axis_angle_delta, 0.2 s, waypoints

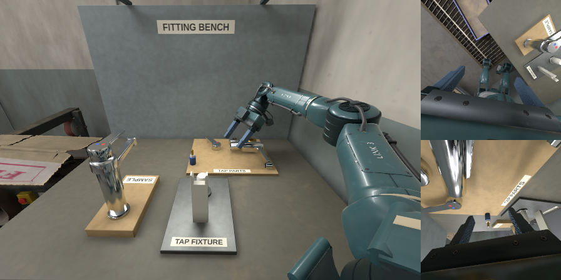R 520 -464 95, 14 60 -79, -98 17 -5, 75. L 391 143 336, 0 0 -100, 0 -100 0, 110. Base. Head -36 26. Camera 104 -54 370, 73 -53 -43, -59 -81 0

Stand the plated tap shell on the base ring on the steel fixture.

right position: 0.5 -3.1 -0.4; rotation: 0.42 -0.12 -0.90 9.7
left position: 0.0 0.0 0.0
base: 0.0 0.0 0.0
head: 0.5 0.0
